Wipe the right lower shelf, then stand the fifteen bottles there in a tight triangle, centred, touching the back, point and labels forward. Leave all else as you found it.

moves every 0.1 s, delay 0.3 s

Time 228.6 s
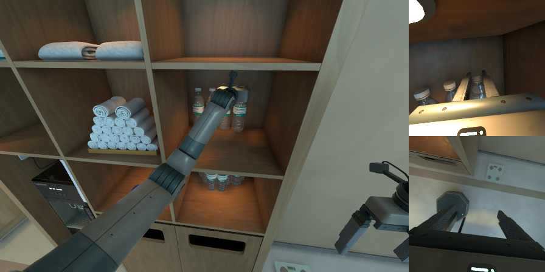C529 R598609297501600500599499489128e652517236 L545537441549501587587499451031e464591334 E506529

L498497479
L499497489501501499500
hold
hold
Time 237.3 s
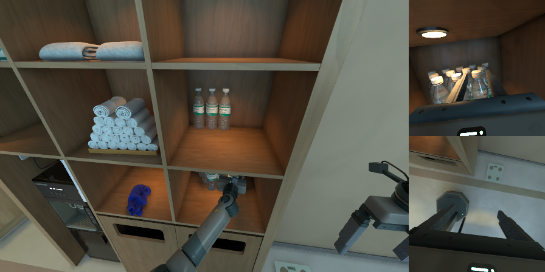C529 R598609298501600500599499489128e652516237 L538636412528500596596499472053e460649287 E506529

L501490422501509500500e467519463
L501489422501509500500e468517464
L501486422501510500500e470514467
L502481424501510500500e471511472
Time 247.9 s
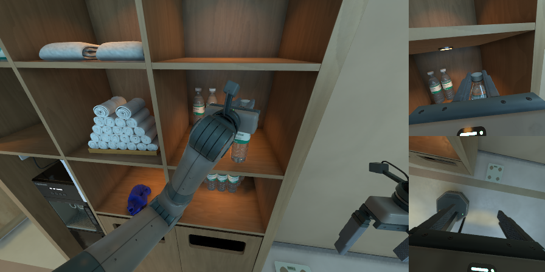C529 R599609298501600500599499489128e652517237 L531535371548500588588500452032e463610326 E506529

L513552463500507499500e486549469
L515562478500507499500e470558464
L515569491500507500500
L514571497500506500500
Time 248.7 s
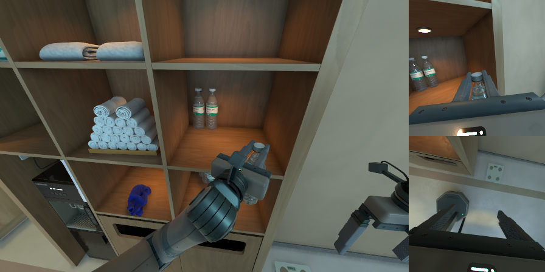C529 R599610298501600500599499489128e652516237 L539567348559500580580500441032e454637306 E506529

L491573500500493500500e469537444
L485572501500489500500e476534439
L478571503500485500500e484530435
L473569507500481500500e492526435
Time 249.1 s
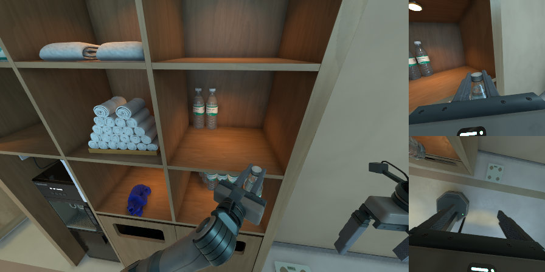C529 R599610298501600500599499489128e652517237 L540587349558499581581500442032e443648295 E506529

L469563516500478500500e501520443
L467556526500476500500e511513456
L467545538501475500500e520507473
L468537548501475500500e528502489
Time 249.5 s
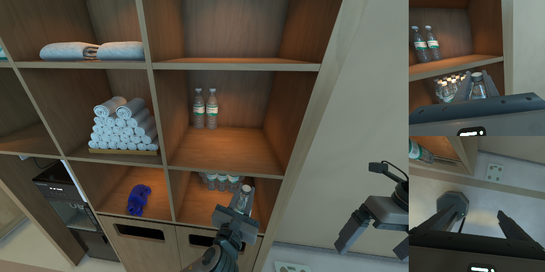C529 R599609298501600500599499489128e652517238 L534611351544499590590499456032e437658274 E506529

L469526556501475500500e535496505
L470519562501475499500e539491518
L470512566501475499500e542486529
L471508569501475499500e543481537
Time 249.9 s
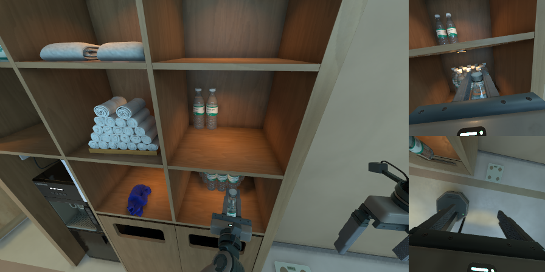C529 R599610298501600500599499489128e652516238 L524626364518499598598500482032e441661263 E506529

L475506569501477499500e536475550
L479505568501480499500e529469559
L486505565501485499500e524467558
L491504560500490499500e522468551
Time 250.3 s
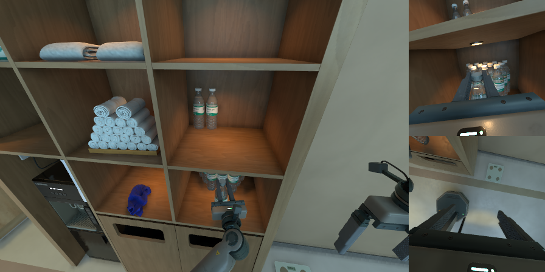C529 R599610298501600500599499489128e652516238 L515631385491498600600499509032e453658270 E506529

L497503551
L501501541500498500500
L502500530
L502500521
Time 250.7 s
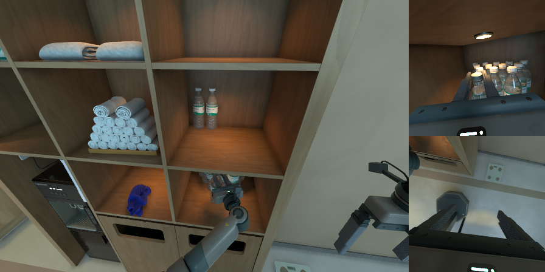C529 R599610298501600500599499489128e652516237 L511634405474497597597498526032e461649286 E506529

L500502511
L500503504
hold
hold
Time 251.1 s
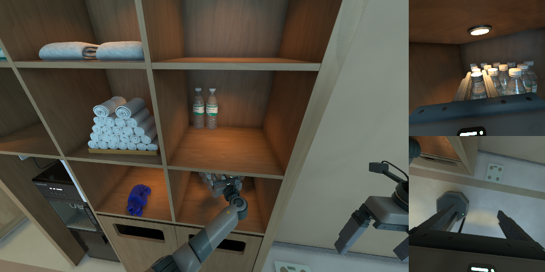C529 R598609298501600500599499489128e652516237 L512636416473497596596499527032e465643294 E506529

hold
hold
hold
hold
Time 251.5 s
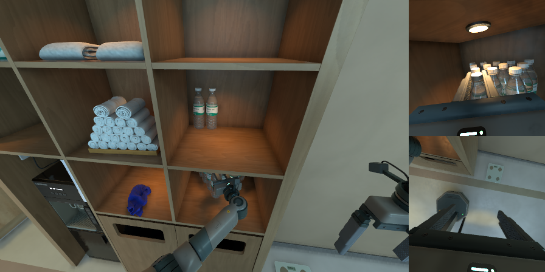C529 R599609298501600500599499489128e652516237 L512637416473498596596499527032e466642295 E506529

L499498498501500499514
hold
L498500498
hold
L499500495
L502499487499500500500
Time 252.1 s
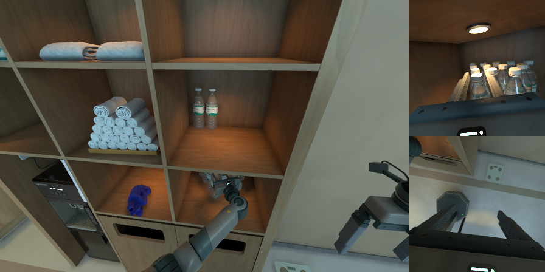C529 R599609298501600500599499489128e652516237 L513637416473497596596498527046e466642295 E506529

L506498473498501500507
L510496457498503500500
L513494444498508501500
L513493437499515501500e470530461
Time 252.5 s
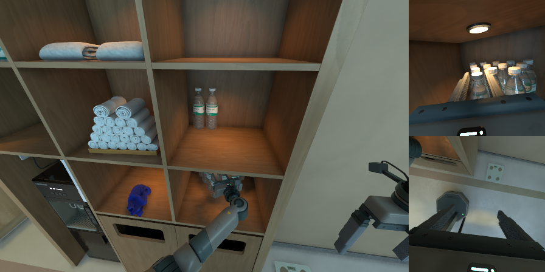C529 R599609298501600500599499489128e652516237 L513637414473498596596499527050e466642294 E506529

L513491435500520500500e456530461
L513490434500524500500e449527464
L514489434501525500500e447522467
L515489433501526500500e446517472
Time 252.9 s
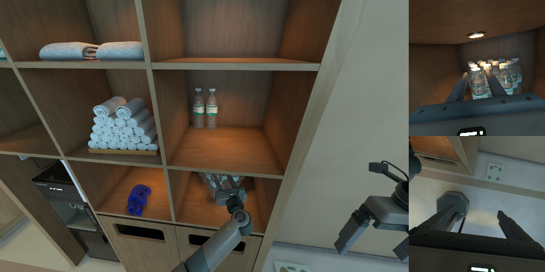C529 R598609298501600500599500489128e652516238 L517635398483500599599500517053e462650284 E506529

L515486435501526500500e446512479
L516483437501526500500e447506487
L516477443501526500500e451500498
L517469450501526500500e454494511
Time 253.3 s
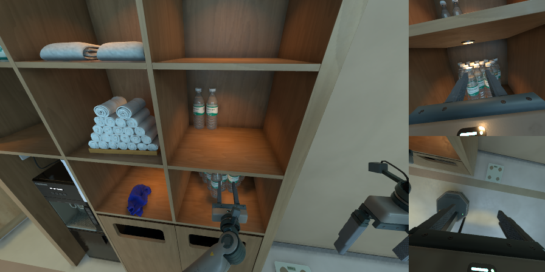C529 R599609298501600500599499489128e652516238 L522633377510500599599500490053e446658273 E506529

L518461457501526500500e459488527
L519451465501527500500
L519442474500526500500
L519434483500525500500e477461570
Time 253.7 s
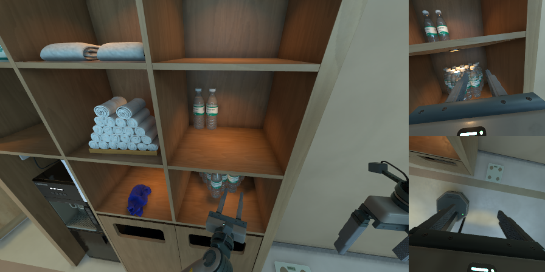C529 R599610298501600500599499489128e652517238 L527625360538500593593500462053e430659271 E506529

L516428490500522500500e484454576
L511425495501518500500e490449576
L503423498501512500500e499449568
L494424501500505500500e508452560
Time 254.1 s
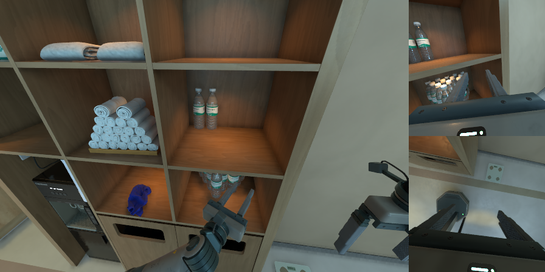C529 R599610298501600500599499489128e653517238 L534605351564500577577499436053e419648292 E506529

L483426505500496500500e519457550
L473429510500488500500e530461543
L465435518500481500500e536464538
L460441527500477500500e537464534
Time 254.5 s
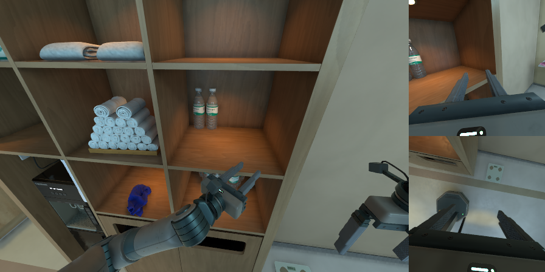C529 R599610298501600500599499489128e653517237 L535584351570500571571500430053e419637307 E506529

L459449539500475500500e532465530
L460456549500474500500e525466526
L462464558500474499500e517468522
L464470564500475499500
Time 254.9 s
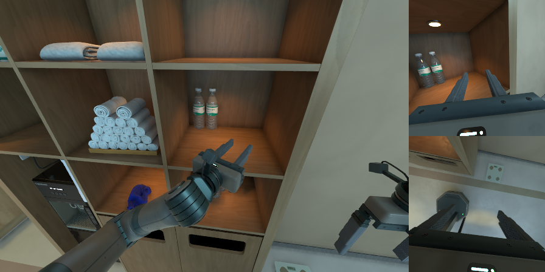C529 R599610298501600500599499489128e652517237 L524563358556500583583500444053e429624321 E506529

L467477568500477499500
L469482570500478500500
L471487571500479500500e503479512
L473489572500480500500
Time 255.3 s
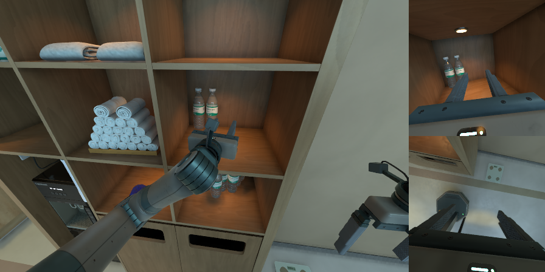C529 R599610298501600500599499489128e652517237 L513552377531500595595500469053e435614328 E506529

L474491572501481500500
L475491572501481500500
L475491572501482500500e514475511
L475491572500483500500e515471512
